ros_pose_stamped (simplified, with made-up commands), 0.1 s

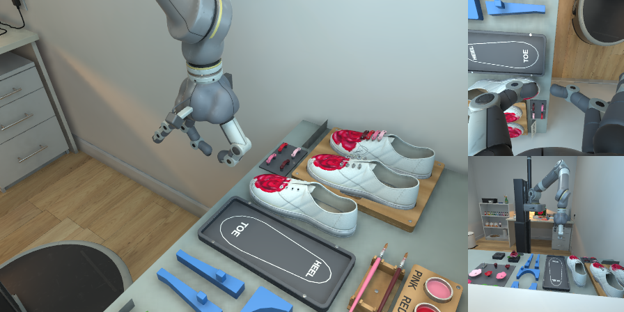R 404 -479 165, 0 0 -100, -14 99 0, 19, tips 0 -26 158, 30 125 157, 0 17 160, -30 125 157. Base. Camera 29 -940 645, 53 57 -63, 70 -71 -5
pose: {position: {x: 0.4037, y: -0.4790, z: 0.1655}, orientation: {x: -0.070, y: 0.998, z: 0.001, w: 0.000}}
gripper: {position: 0.0193}
thumb: {thumb_x: 0.0000, thumb_y: -0.0256, thumb_z: 0.1582}
index: {index_x: 0.0303, index_y: 0.1248, index_z: 0.1567}
middle: {middle_x: 0.0000, middle_y: 0.0170, middle_z: 0.1601}
ring: {ring_x: -0.0303, ring_y: 0.1248, ring_z: 0.1567}
base: {forward: 0.0000, left: 0.0000, turn_left: 0.000}

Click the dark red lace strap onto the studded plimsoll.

pose: {position: {x: 0.4038, y: -0.4791, z: 0.1654}, orientation: {x: -0.070, y: 0.998, z: 0.001, w: 0.000}}
gripper: {position: 0.0142}
thumb: {thumb_x: 0.0000, thumb_y: -0.0203, thumb_z: 0.1581}
index: {index_x: 0.0303, index_y: 0.1249, index_z: 0.1566}
middle: {middle_x: 0.0000, middle_y: 0.0168, middle_z: 0.1602}
ring: {ring_x: -0.0303, ring_y: 0.1249, ring_z: 0.1566}
base: {forward: 0.0178, left: 0.0000, turn_left: -0.003}
